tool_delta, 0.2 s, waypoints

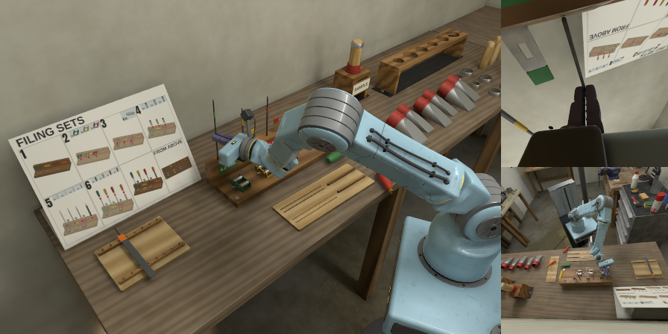R -96 655 933, -85 0 53, -53 1 -85, 3. Camera 819, -1 63 77, 100 1 0

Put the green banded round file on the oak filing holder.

R504500500500500500497
